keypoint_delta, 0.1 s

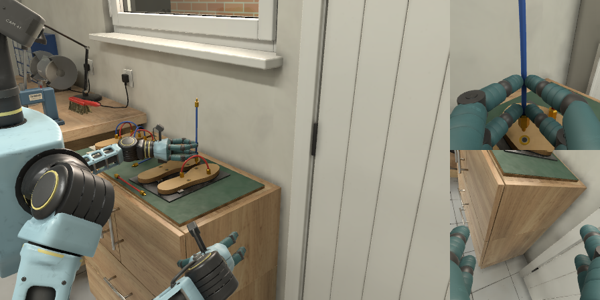R -33 529 693, -4 48 88, 89 -38 24, 112, tips 19 -66 131, 19 66 131, -19 66 131, -19 -66 131. L -114 491 1233, 100 3 4, 4 0 -100, 1, tips 19 7 133, 19 -10 133, -19 -10 133, -19 8 133. Base. Camera 599, 0 37 93, 100 1 0

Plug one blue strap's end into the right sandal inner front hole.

R500500500r500500500 L499505499500497505500497496t500459465i500552444m500551445r500450444 B500500500
